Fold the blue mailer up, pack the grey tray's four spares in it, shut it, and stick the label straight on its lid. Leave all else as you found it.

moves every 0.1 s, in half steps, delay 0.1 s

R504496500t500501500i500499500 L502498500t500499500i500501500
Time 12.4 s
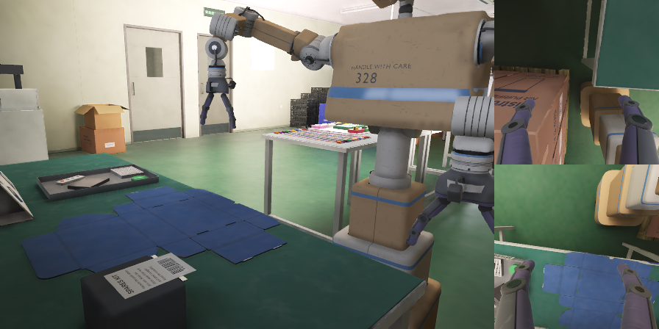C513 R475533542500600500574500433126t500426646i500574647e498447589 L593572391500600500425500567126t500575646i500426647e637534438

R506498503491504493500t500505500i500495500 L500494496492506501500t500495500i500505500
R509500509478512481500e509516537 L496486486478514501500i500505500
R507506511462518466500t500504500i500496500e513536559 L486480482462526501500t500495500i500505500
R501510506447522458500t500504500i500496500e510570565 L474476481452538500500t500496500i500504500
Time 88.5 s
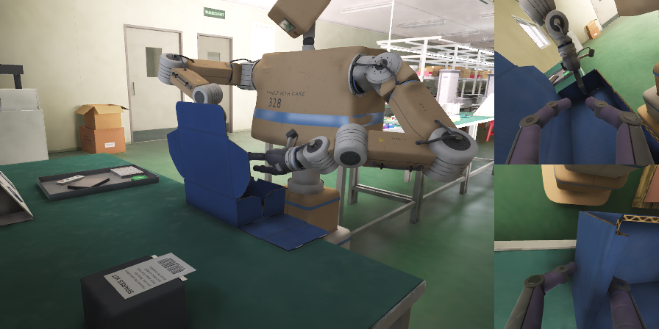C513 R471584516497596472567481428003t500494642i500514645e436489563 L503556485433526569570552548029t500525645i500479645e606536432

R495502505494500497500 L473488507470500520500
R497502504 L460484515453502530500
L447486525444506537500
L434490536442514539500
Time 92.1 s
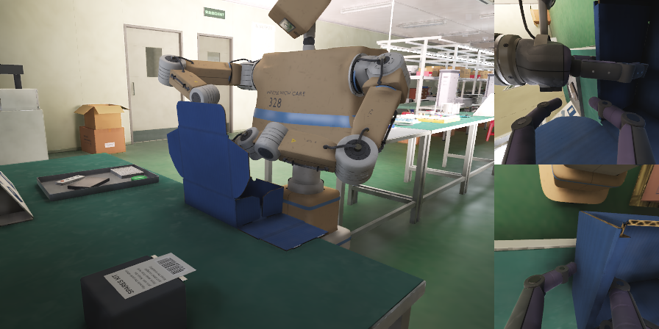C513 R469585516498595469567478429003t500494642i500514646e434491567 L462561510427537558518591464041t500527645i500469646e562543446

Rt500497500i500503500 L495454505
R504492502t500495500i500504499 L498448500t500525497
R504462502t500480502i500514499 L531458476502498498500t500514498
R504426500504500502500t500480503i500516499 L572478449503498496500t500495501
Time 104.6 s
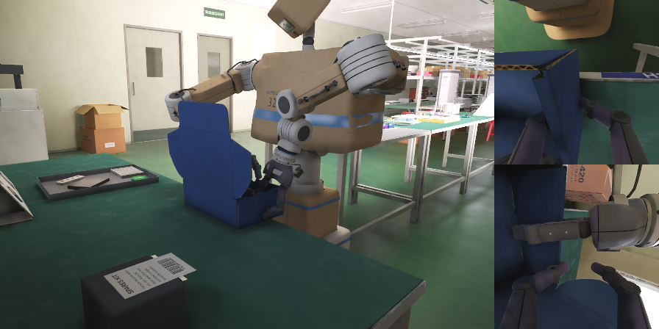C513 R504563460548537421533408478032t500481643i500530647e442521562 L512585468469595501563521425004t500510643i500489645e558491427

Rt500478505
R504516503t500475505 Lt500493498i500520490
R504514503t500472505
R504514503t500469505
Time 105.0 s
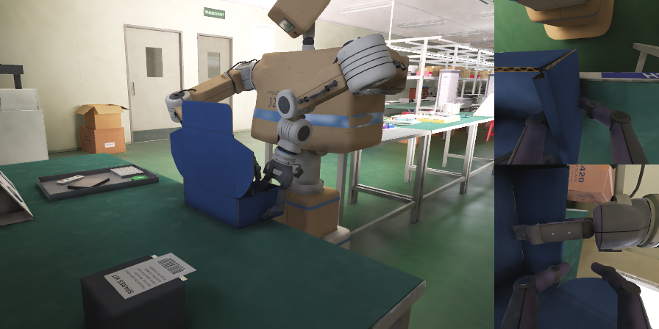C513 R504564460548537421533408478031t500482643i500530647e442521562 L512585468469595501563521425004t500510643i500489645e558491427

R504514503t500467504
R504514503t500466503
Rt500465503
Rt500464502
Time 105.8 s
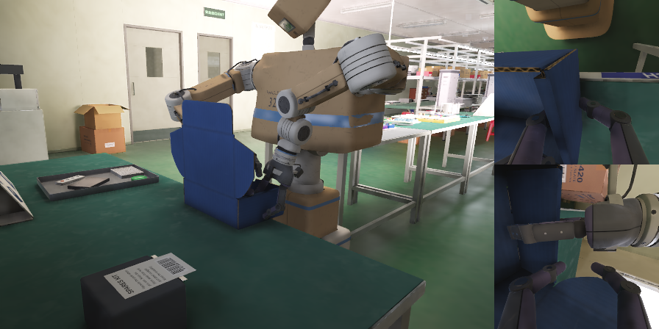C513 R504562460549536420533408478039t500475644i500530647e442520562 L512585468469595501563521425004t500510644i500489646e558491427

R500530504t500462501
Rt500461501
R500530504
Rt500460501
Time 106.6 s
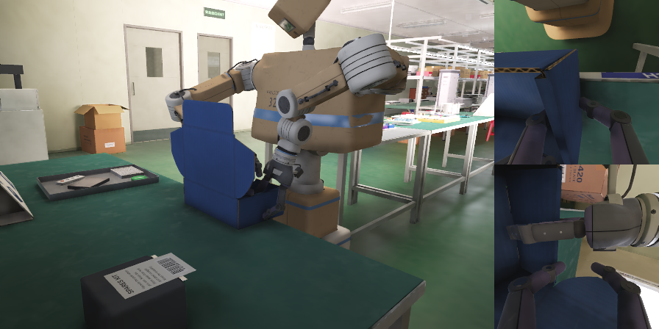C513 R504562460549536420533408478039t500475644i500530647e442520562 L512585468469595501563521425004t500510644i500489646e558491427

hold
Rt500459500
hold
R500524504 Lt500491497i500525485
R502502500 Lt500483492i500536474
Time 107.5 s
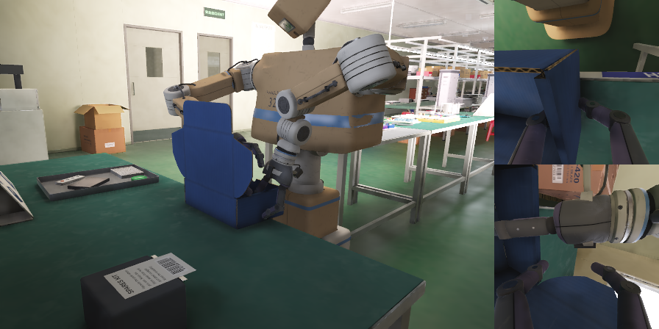C513 R505554458549538421533409477071t500442646i500530647e441516560 L511585468469595502563522425002t500509643i500490645e558491427

R470492572525502521500t500510502e471426524 L462498468500498502500
R459510594532504528500t500528502e471418530 L449498458
R453516596534504532500t500528501 L451500458
R444516587534506532500t500520499 L471500473
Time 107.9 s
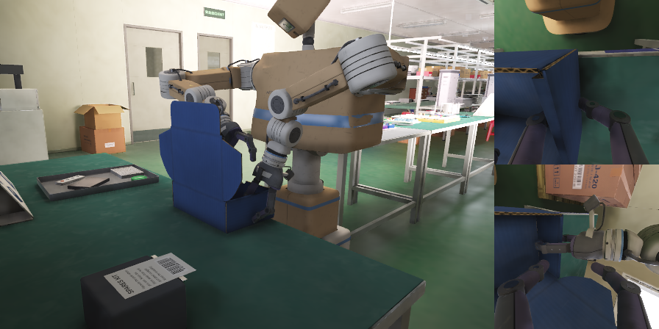C513 R499554473540557428546420462059t500454647i500530647e436502564 L503585461469595502563522425002t500509643i500490645e559491427

R431512579536506532500t500509499
R418508570536506534500t500504499 L500498500500500500500
R411504561536506534500e508424503
R406504558538506534500e514424498
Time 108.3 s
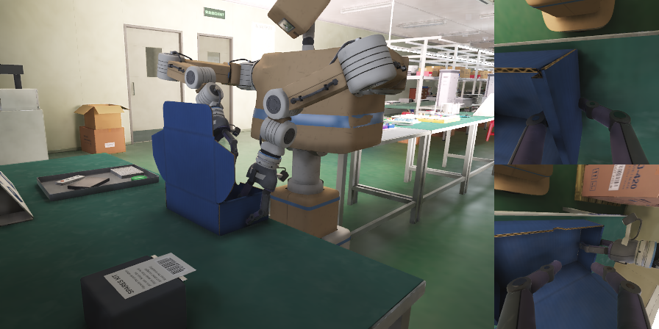C513 R483557488522579443560443443045t500469646i500530647e434487568 L501585458469595502563522426002t500509643i500490645e559491427

R406504556538506534500
R402504556537506536500
R410502553534506534500
R442500535523504521500 Lt500481491i500540469
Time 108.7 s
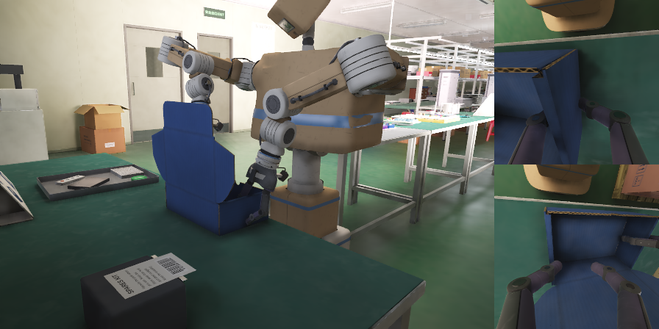C513 R463558500500593464567473431044t500469646i500530647e437475568 L501585458469595501563522426002t500509643i500490645e558491427

hold
hold
R500498502502502502500
hold
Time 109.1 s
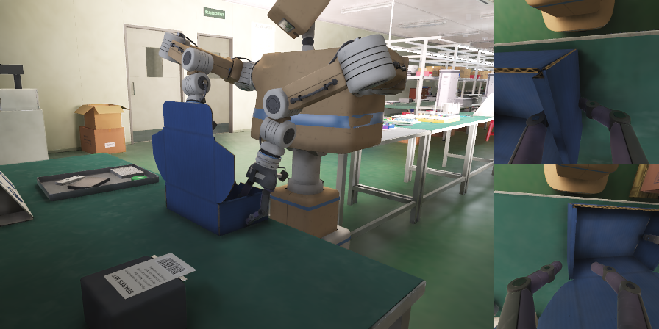C513 R458559503494595471567482428044t500469646i500530647e438472567 L501585458469595501563522425002t500509643i500490645e558491427

R502498502
hold
B505494500
B512482500
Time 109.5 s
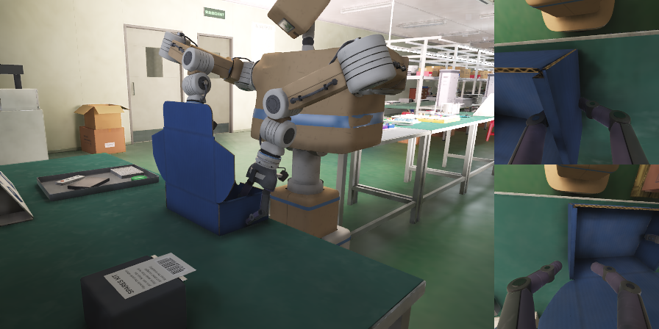C513 R458559503493596471567483428044t500469646i500530647e438471566 L501585458469595501563522425002t500509644i500490645e558491427

L496500502 B521469501
Lt500482492i500540468 B528460501
B534452500
B535450500
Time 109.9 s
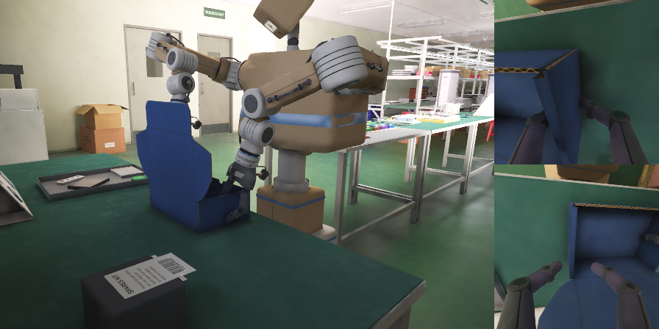C513 R442559507493596471567483428044t500469646i500530647e425472570 L485585462469595501563522426002t500509644i500490645e545491430

B534450500
B531454500
B526462500
B519474500
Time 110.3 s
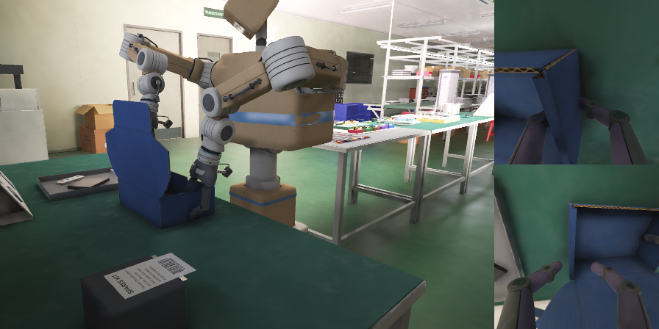C513 R418559513494596471567483428044t500469646i500530647e402471575 L461585468469595501563521426002t500509644i500490645e522491436

B511486500
hold
hold
Li500541467
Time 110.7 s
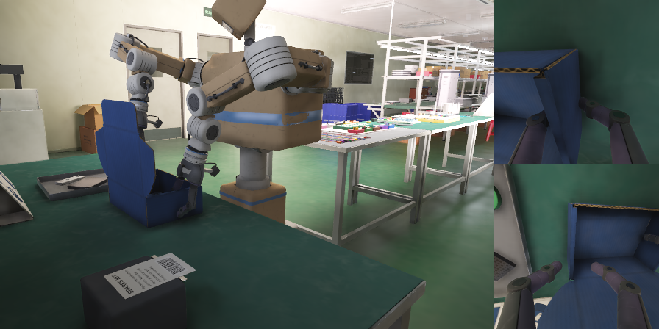C513 R413559514493596471567483428044t500469646i500530647e393471577 L455585469469595501563522426002t500509644i500490645e514491438

hold
hold
hold
hold
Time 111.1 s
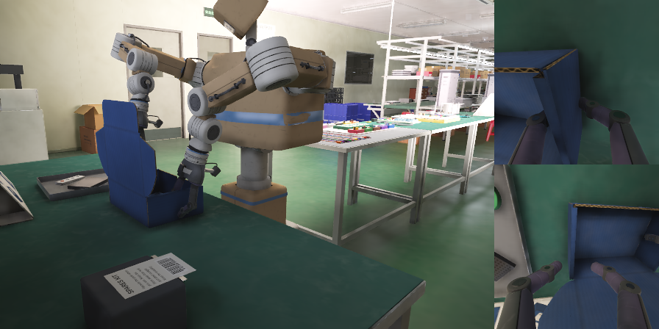C513 R413559514493596471567483428044t500469646i500530647e393472577 L455585469469595501563521426002t500509644i500490645e513491438

R515494539t500492500i500508500 L502496502500500500500t500488495i500530481
R525492578t500490500i500510500 Lt500497499i500508497
R520500598506502497500 L502494502t500502500i500499500
R502514602514506496500 L502490502t500504500i500497500
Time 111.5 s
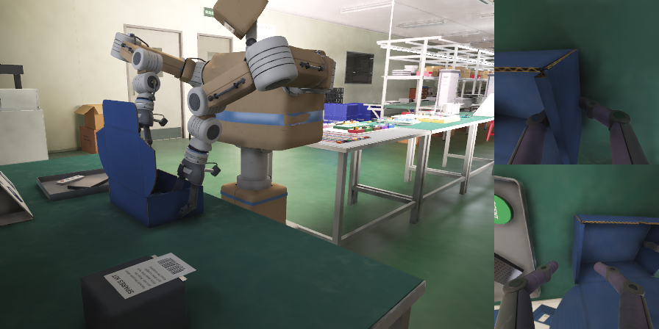C513 R416558523493596471567483428059t500461646i500537647e392471581 L456584469470595501563521426004t500510644i500489646e513491438

R484528603519508494500 L500468500t500507500i500494499
R472536604523508493500e481518559 L500442500t500515501i500487499
R468540605525510493500e483522556 L500420502t500512501i500488500
R468538601525510493500e486522554 L504414503i500492501
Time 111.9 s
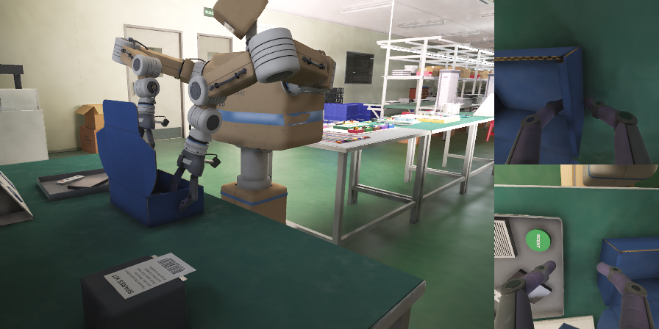C513 R412564544496599484562490423064t500459646i500540647e387473594 L456577469469595501563522426024t500521645i500480646e514487438

R466540601527510493500 L510414503t500502501
R469538594525508493500 L523424503498500498500
R481522559516506496500 L553444508494500497500
R495506523 L578464513492500497500
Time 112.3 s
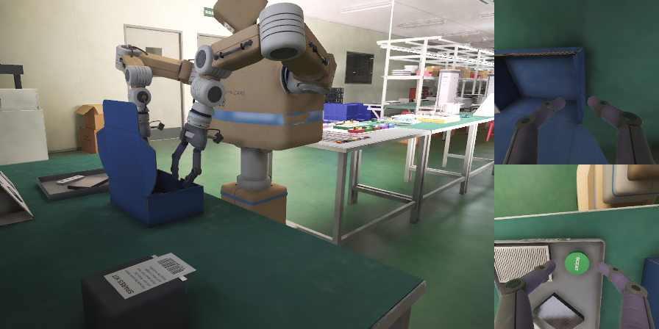C513 R405573565501600502557501418064t500459646i500540647e385478605 L459560470469595500563521425034t500525646i500475646e518476438

L559482509
hold
L504500500
hold
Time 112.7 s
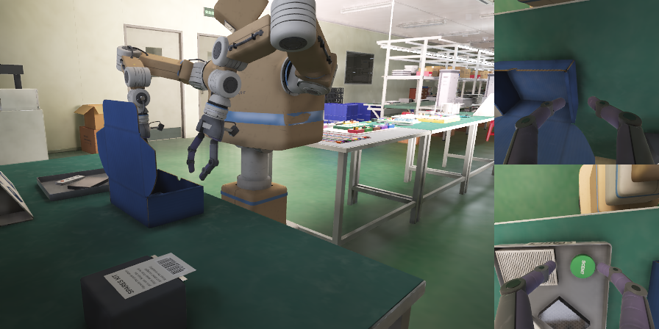C513 R405573566501600503556502417064t500459646i500540647e385479607 L468557471470595497564518425034t500525646i500475647e523471437

hold
hold
R502496502 L506498501
R500496502
hold
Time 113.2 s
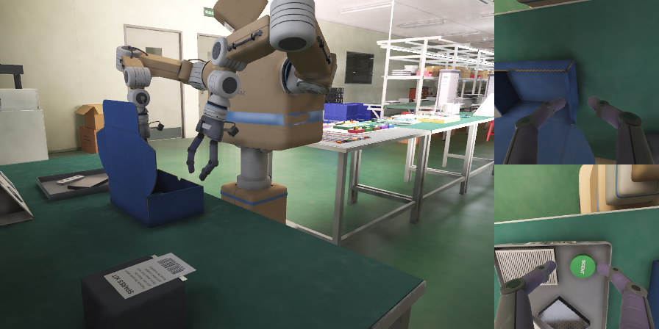C513 R405573566501600503556502417064t500459646i500540647e385479607 L468557471471596497564517425034t500525646i500475647e523471437

hold
hold
R502494500e498504500 L502492502
R502480500e495516507 L502480502e499510492
R502462502e493516511 L502462500e498516486
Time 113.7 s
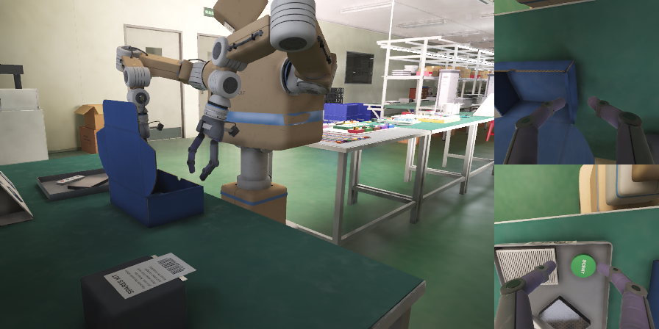C513 R404573566501600503556502417064t500459646i500540647e385479607 L468557471471596497564517425034t500525646i500475647e523471437

R502450502e495508509 L502450500e497510488
R502446500e498490504 L502446500e495500493
R504446500e500470500 L502448502e493498495
R504456500e502462496 L504458502e494496497
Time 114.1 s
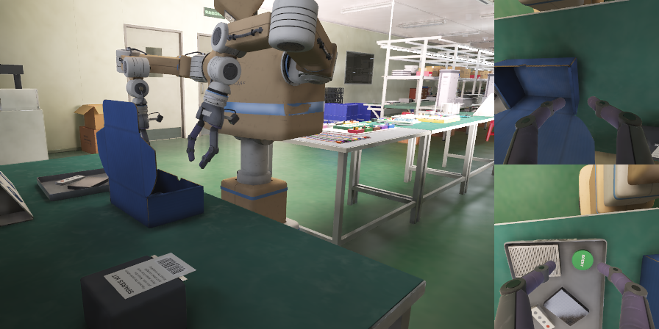C513 R404564566501600503556502417064t500459646i500540647e384480609 L468548471471596497564518425034t500525646i500475647e523472435

R502472502e500470498 L504472500
hold
hold
L502498502
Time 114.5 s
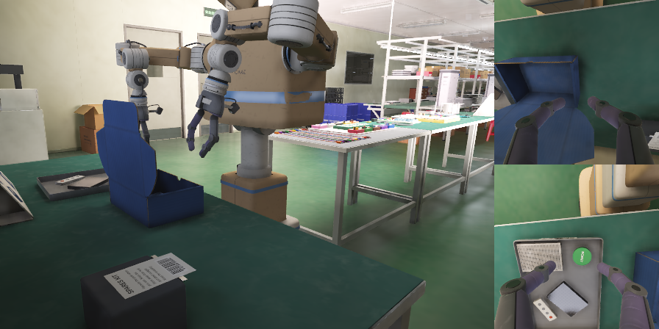C513 R404558566501600503556502417064t500459646i500540647e384474609 L468542471471596497564518425034t500525646i500475647e523470434

hold
hold
B499500504
B496500516
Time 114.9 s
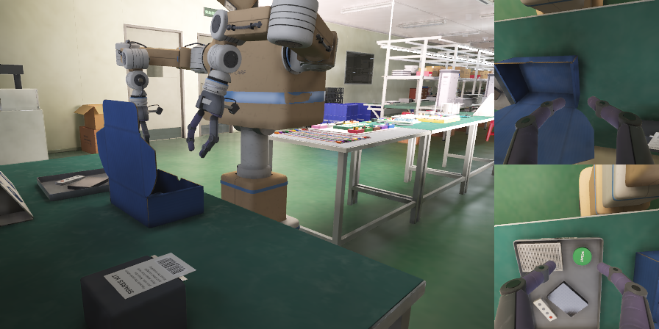C513 R404558566501600503556502417064t500459646i500540647e384474609 L468542471471596497564517425034t500525646i500475647e523471435

R504496500 B492499534
B489499551
B487498560
B486498563
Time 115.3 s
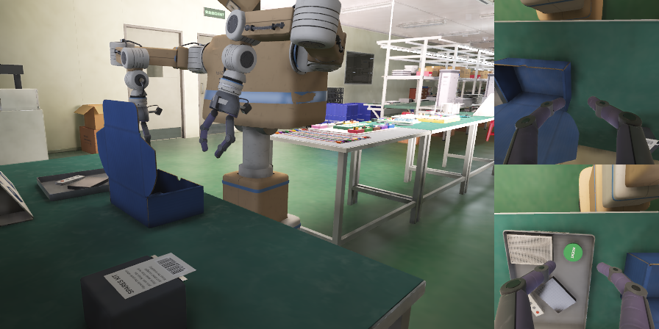C513 R407558557501600503565502424064t500459646i500540647e382474601 L480542470471596494571517432034t500525646i500475647e535470438

B487499557
B491500543
B495500524
hold
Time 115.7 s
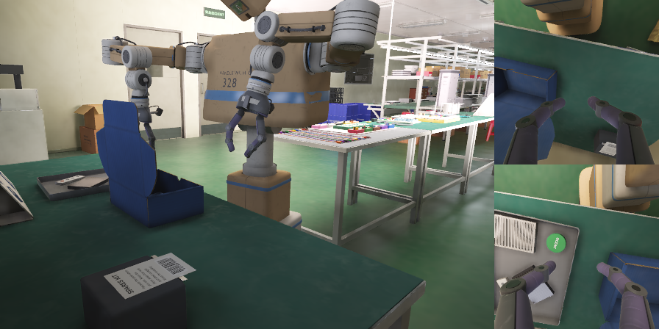C513 R411558546500600503575502434064t500459646i500540647e380474584 L497542470472595490580518443034t500525646i500475647e557471448

hold
hold
hold
hold
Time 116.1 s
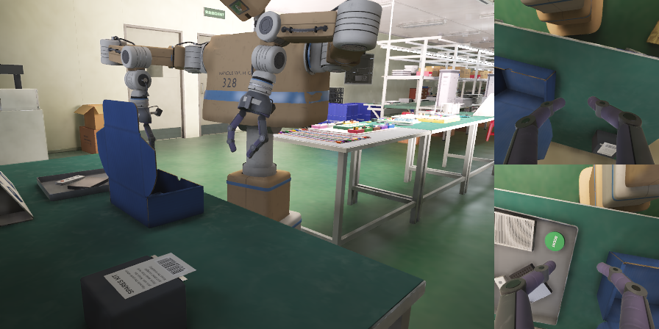C513 R411558545500600503576502435064t500459646i500540647e380474582 L497542470472596490581517444034t500525646i500475647e559471449

hold
hold
R481512528498500500500t500499500i500501500e494494535
R460528555496502500500e491492572
R452536570e489494590
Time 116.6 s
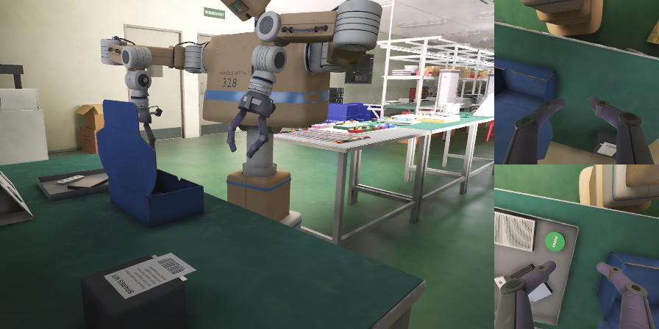C513 R410559547500600503576502435064t500459646i500540647e379474585 L497542470472596490581518444034t500525646i500475647e559470449

R454534568496502500500i500501500e495508589
R471520542e499506555
hold
hold
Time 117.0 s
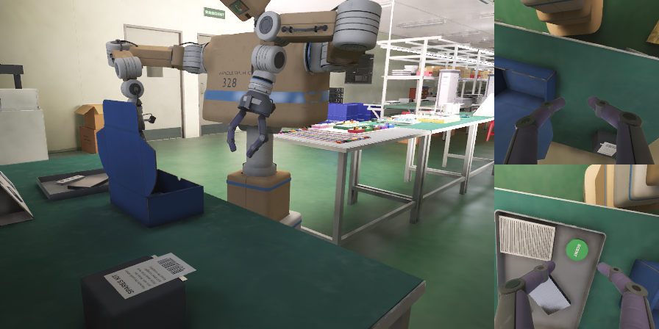C513 R400566560500600500575500434066t500458646i500541647e378474602 L497542470472596490581517444034t500525646i500475647e559471449

R504496500
R504500502
R503520506
R501544510
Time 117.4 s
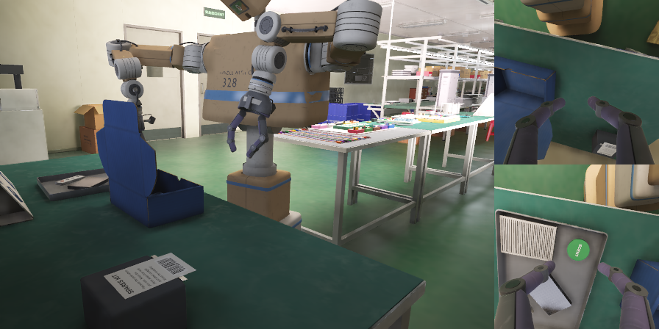C513 R400566559500600500575500434066t500458646i500541647e378474602 L497542470472596490581517444034t500525646i500475647e559470449

R501556510
R501556510
R501546506
R502534504
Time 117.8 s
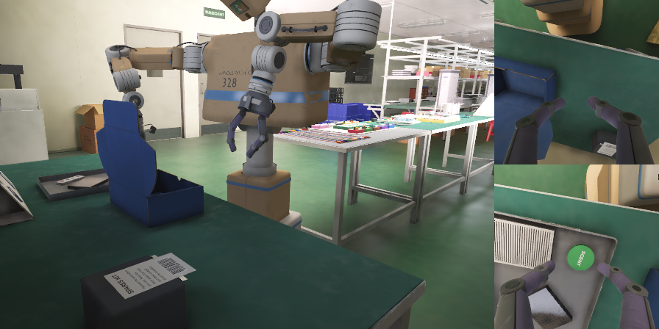C513 R400577561500600501575500434066t500458646i500541647e378480601 L497542470472596490581517444034t500525646i500475647e559470449

R502528502
R502524502
R502514502
R502504502
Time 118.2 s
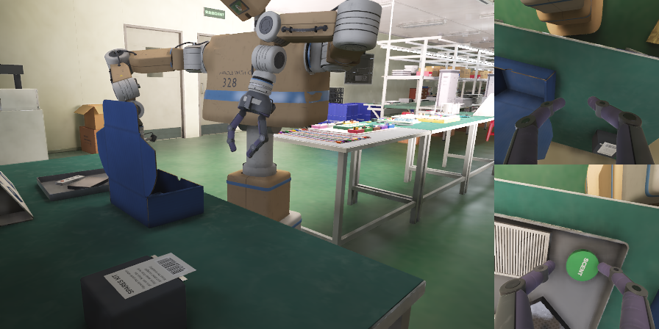C513 R400584562500600501575500434066t500458646i500541647e378484600 L497542470472596490581517444034t500525646i500475647e559470449

hold
hold
R504498500t500506500i500494500
Rt500512500i500488500
R502500500t500512500i500488500
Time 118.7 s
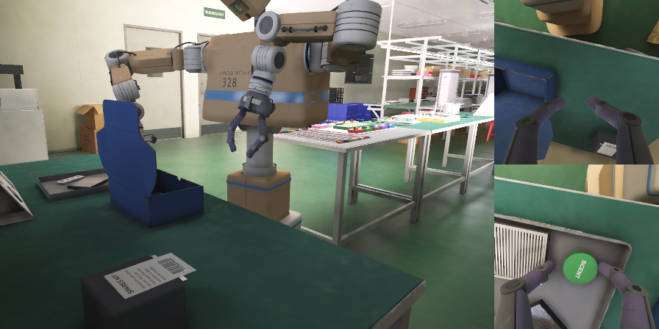C513 R400585562500600500575500434064t500459646i500541647e378484599 L497542470472596490581517444034t500525646i500475647e559470449

Rt500504500i500496500
R502500502t500503499i500493498
Rt500508498i500485497
R502494502t500513497i500480495
R502484500
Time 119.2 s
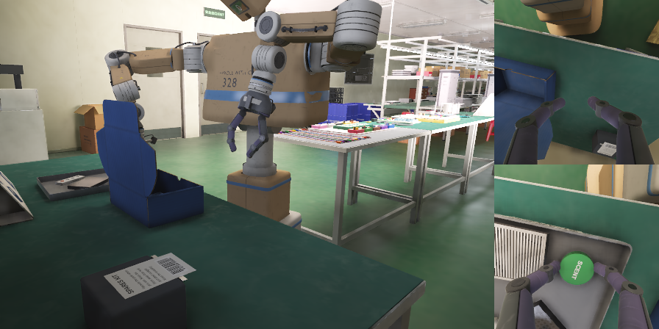C513 R400585562500600500575500434048t500468646i500533646e378484599 L497542470472596490581517444034t500525646i500475647e559470449

R502454500t500515497i500480495
R502428500
R506418497
R511422491500498500500e500458496 Le500504500
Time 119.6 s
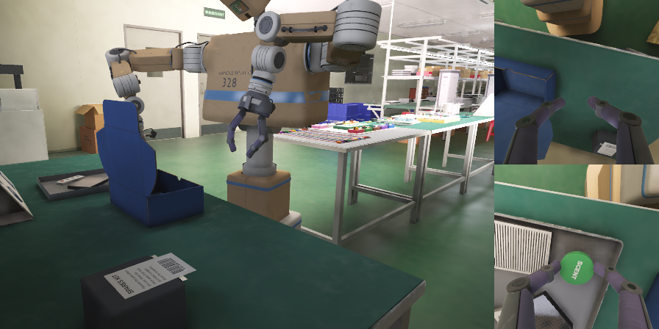C513 R400578561500600500575500434047t500468646i500532646e378481602 L497542470472596490581517444034t500525646i500475647e559470449

R523436475500478500500
R537454457500454500500
R551470441502438500500
R560482432502432500500
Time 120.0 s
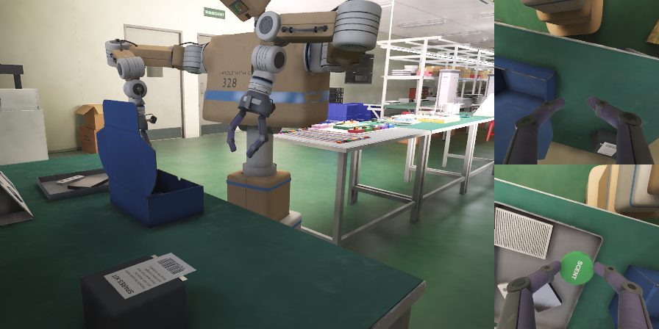C513 R404565556500600499584500446047t500469646i500532646e378473597 L497542470472596490581517444034t500525646i500475647e559471449

R564488428500430500500
R564488428498430500500e532484395
R559488424498428500500
R549490422500428500500
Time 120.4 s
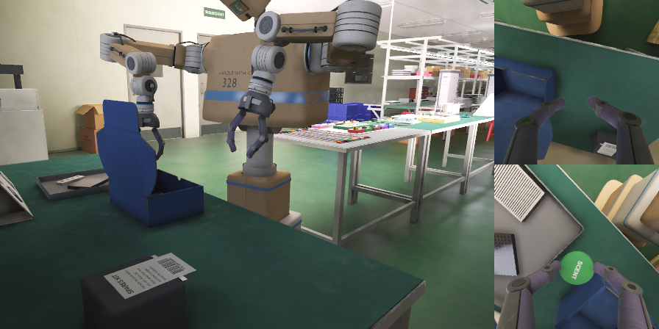C513 R417562542500600500600500493047t500469646i500532646e382470575 L497542470472596490581517444034t500525646i500475647e559471449

R535494405500428498500
R519496391500432498500
R499498377498434500500
R485502375498438500500e556494431
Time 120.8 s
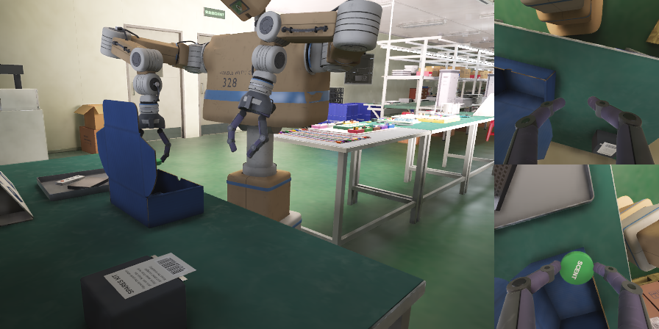C513 R424561522500600501591499542047t500469646i500532646e391469557 L497542470472596490581517444034t500525646i500475647e559471449

R484500415498460500500
R492498467
hold
R498498504496500500500
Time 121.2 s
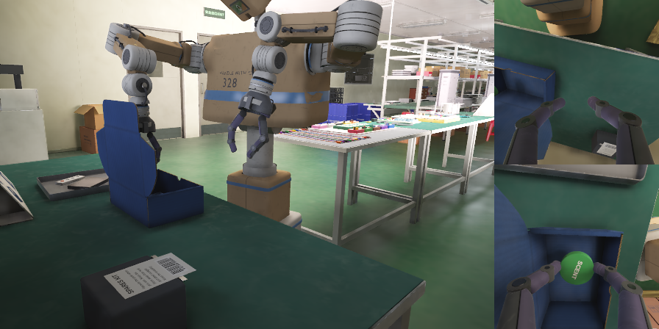C513 R422562505500600501575499566047t500469646i500532646e400468547 L497542470472596490581518444034t500525646i500475647e559471449

hold
hold
hold
hold
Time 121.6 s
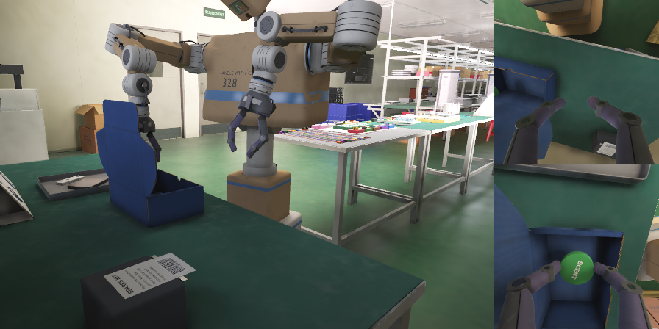C513 R422562505500600499575500567047t500469646i500532646e399468548 L497542470472596490581518444034t500525646i500475647e559471449

R501498506
R499498506
hold
hold
hold
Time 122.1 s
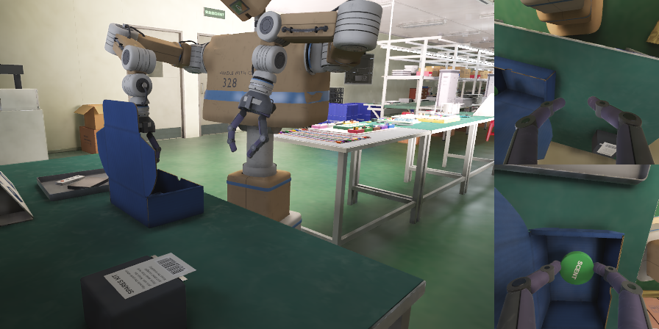C513 R421562505500600499575500567047t500469646i500532646e399468548 L497542470472596490581518444034t500525646i500475647e559471449

R500526502
R500554502
R500570502
R500566500
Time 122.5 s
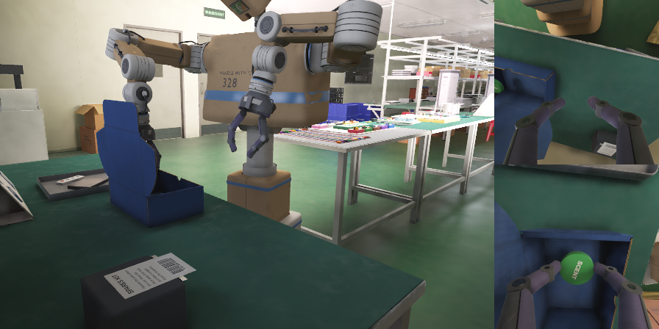C513 R421569505500600500575500567047t500469646i500532646e399472547 L497542470472596490581518444034t500525646i500475647e559471449

R500566502
R500560502
R500546502
R500530502
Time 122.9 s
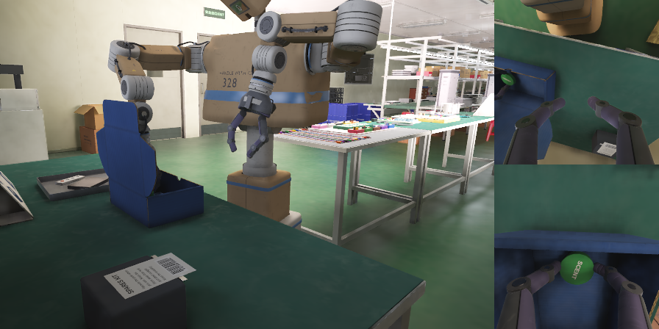C513 R421583505500600500575500566047t500469646i500532646e401481545 L497542470472596490581518444034t500525646i500475647e559471449

R500514502
hold
hold
hold
